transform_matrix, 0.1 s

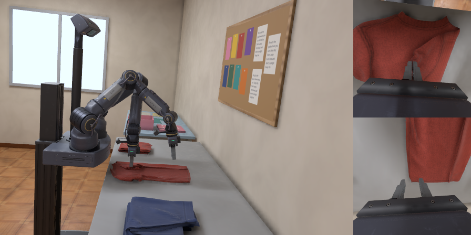R 552 -136 152, 18 0 -98, -1 100 0, 36. L 314 -5 44, 0 10 -100, -1 100 10, 2. Base. Camera 371 -1739 642, 11 98 -16, 99 -9 10
right matrix: -0.985 -0.007 0.175 0.552 -0.007 1.000 -0.001 -0.136 -0.175 -0.002 -0.985 0.152; gripper: 0.036
left matrix: -1.000 -0.006 0.001 0.314 -0.006 0.995 0.096 -0.005 -0.002 0.096 -0.995 0.044; gripper: 0.002
base: 0.000 0.000 0.000

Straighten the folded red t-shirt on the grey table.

left matrix: -1.000 -0.007 0.002 0.314 -0.006 0.983 0.185 -0.014 -0.003 0.185 -0.983 0.035; gripper: 0.000
